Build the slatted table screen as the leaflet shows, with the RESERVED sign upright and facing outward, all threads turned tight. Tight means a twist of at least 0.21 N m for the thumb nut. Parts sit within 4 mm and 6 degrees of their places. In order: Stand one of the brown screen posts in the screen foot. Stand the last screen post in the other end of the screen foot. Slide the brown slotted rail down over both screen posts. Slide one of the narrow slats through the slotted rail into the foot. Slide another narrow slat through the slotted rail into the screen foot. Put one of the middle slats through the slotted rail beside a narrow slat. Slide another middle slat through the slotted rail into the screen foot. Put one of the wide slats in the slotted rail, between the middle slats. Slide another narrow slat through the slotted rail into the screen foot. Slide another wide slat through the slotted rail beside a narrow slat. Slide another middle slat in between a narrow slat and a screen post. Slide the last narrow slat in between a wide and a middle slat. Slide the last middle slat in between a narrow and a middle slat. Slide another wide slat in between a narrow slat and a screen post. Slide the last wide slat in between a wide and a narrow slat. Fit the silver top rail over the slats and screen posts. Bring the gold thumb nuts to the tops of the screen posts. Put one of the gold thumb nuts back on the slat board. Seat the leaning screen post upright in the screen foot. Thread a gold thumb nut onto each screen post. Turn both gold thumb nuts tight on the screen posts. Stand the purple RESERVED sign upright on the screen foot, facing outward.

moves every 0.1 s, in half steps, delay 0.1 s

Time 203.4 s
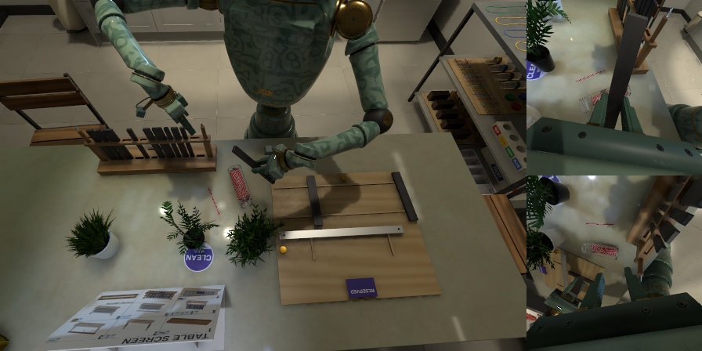C562 R439684390538592490438533571036e379616457 L488706370429567519526500597023e591671396

R617472439452442470500
R610480444457452474500
R587494459469466481500
R562506474481482489500
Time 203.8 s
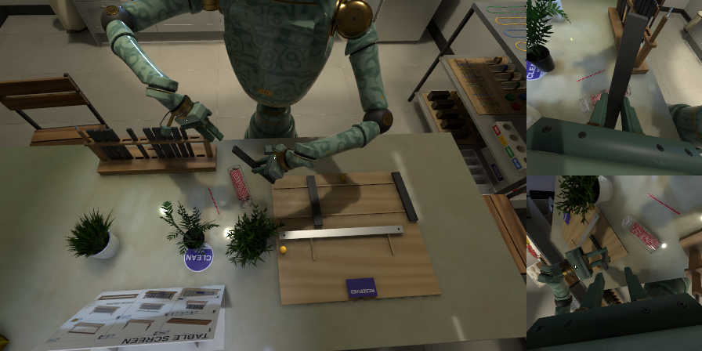C562 R463679378561578484427563527036e385626446 L488706370429567519526500597023e591671396

R533508486490494494500e513512485
Re504502495 L499498502
hold
hold
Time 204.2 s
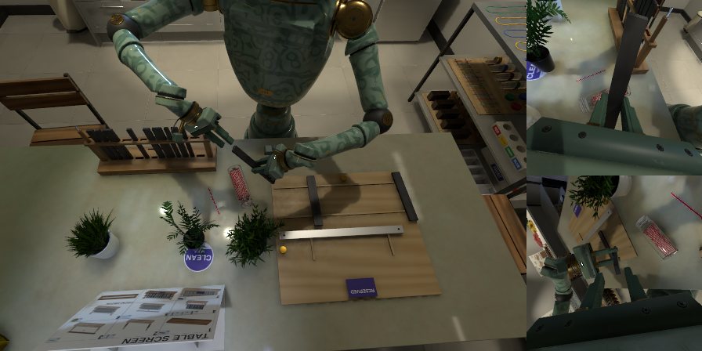C562 R468680375565574483428567519036e389630442 L488706370429567519526500597023e591671396

hold
R506506500
R513514500
R521526500
R528536500501502498500
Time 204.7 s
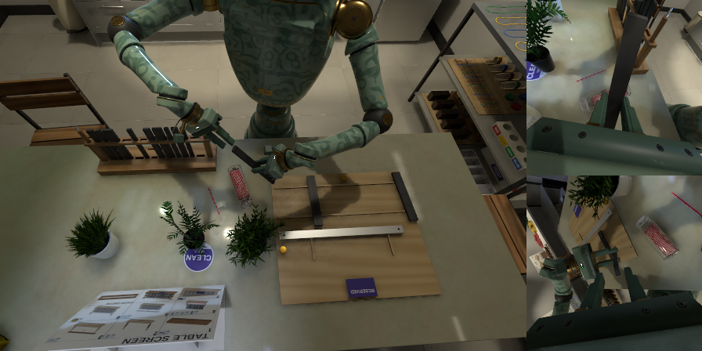C562 R470681375565574483428567520036e389631441 L488706370429567519526500597023e591671396

R534540500
R534540500501502498500
R526530501
R516518500500502500464
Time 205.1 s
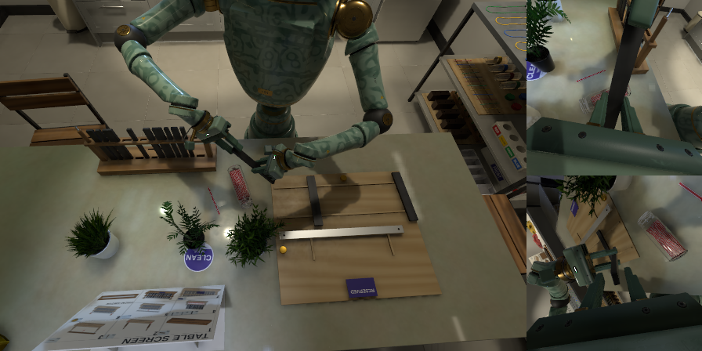C562 R476689375565574483429568521036e393636438 L488706370429567519526500597023e591671396

hold
R502502501
hold
L500498500499498502514
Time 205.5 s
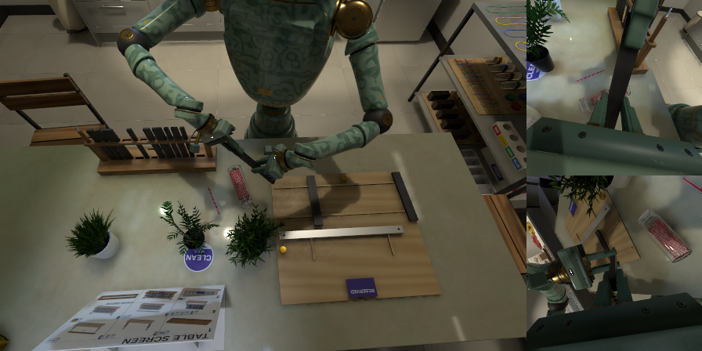C562 R478692375565574482429567521009e394637437 L488706370429567520527500596023e591671396

L500498500
hold
hold
L502498501
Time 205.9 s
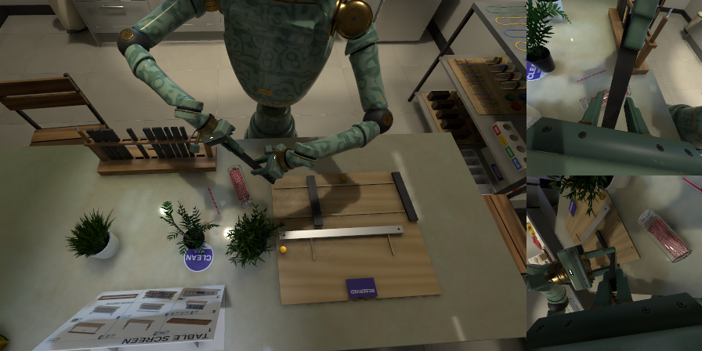C562 R478692375565574482429567522009e394637437 L488706370428567519526500597037e591671396

R497498500 L508492499
R490496502503502500500 L518486497500502500500
R468488507512510505500 L536482491494506498500
R440480512518518510500e476454516 L556484487485512493508
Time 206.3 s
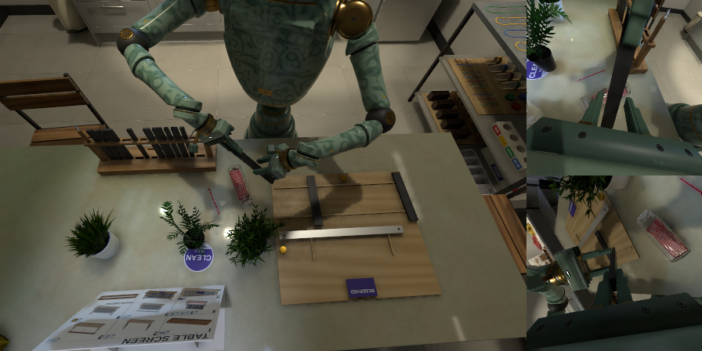C562 R477692375565574483430567524009e394637438 L491704369429567519527501596037e592670396

R412470517525526514500e467438527 L575506482472524484500
R390464522531534519500 L586532481461538475500
R380462524533538520500 L593550479455550470500
R378460523532540521500 L598558481453556466500
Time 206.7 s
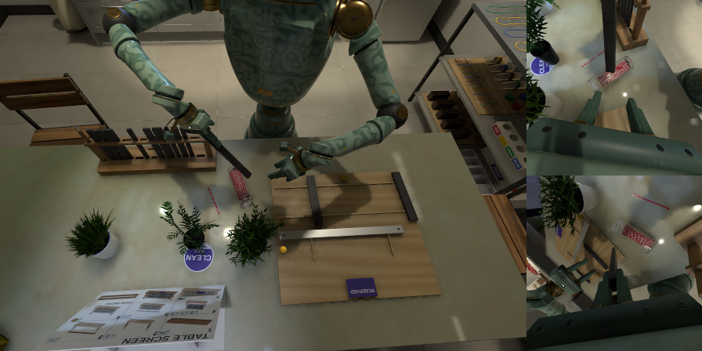C562 R457685379552584485431552551009e387626444 L507708365442580516547517586045e600665396

R380462524529540522500e479442537 L599562482457560464500
R377460524527542523500e482438540 L602562479463564461500
R378460523526542522500e489444535 L599562479468564460500
R378460523525544523500 L596560479473564461500
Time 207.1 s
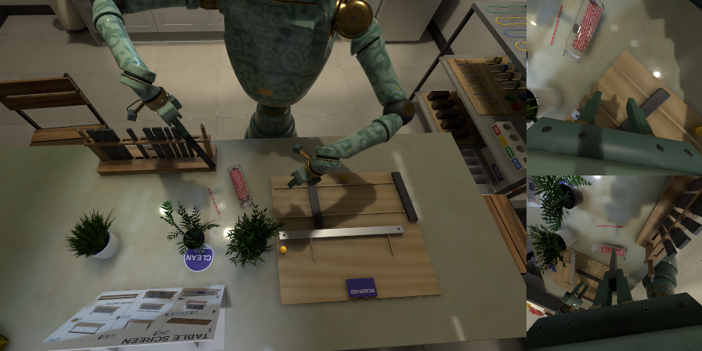C562 R431677384534593490444529578009e382614453 L528721360471595508584522550045e604662397

R377460522521546525500 L592560481480560462500
R376460523518546525500 L582558483486550467500
R377458524515544526500 L556548490491532479500
R379460526513544524500e499468523 L532536496496516489500
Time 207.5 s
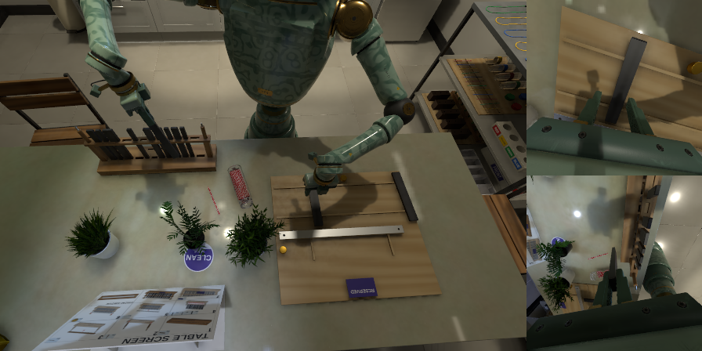C562 R405669388515599495470509595009e380605460 L546733356496600501599504511045e605663398

R390468530510536522500e498474524 L514520499
R407478536507524516500e491490532
R439492538504512508500e489498535
R467502535502506504500
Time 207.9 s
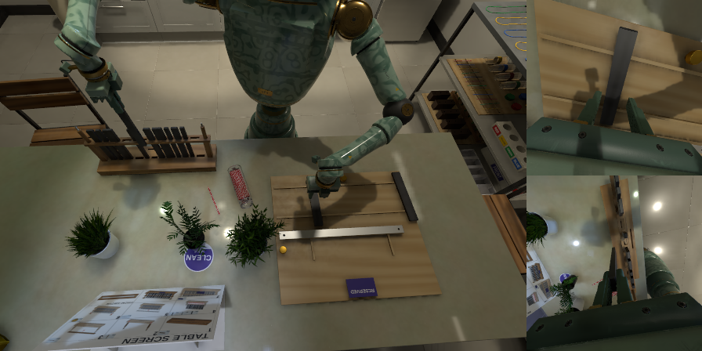C562 R383663395501600500492500600009e378601466 L549737356499600500600501507045e605664399

R489506522
L500500500
hold
hold
